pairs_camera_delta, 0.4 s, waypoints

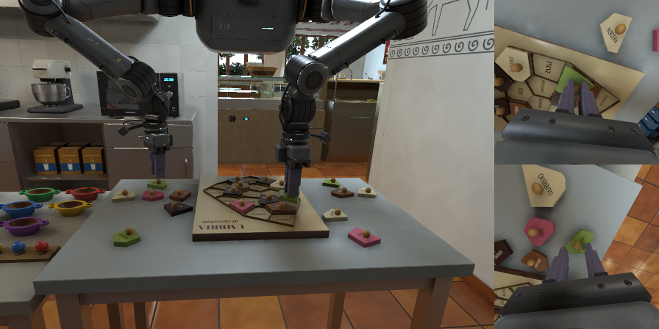R -271 22 925, -3 96 29, -55 -26 79, 33. L 114 64 782, -3 96 29, 20 29 -93, 14. Base. Camera 349, 3 -96 -29

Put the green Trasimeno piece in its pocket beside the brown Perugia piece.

R: position x=-1 y=+16 z=+5 | L: position x=+1 y=+11 z=+5 grip=-4
